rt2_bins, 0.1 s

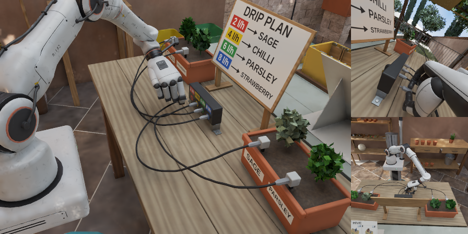R 584 304 40, 17 -21 -96, -2 -98 21, 0, tips 24 50 154, 26 79 156, 9 64 89, -15 61 80, -31 59 72. Base. Camera 210 -583 683, 30 75 -59, 93 -38 0

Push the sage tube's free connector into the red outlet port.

0 131 128 128 128 128 127 255 128 128 128 128 128 128 128 128 128 128 128 128 128 128 128 128 128 128
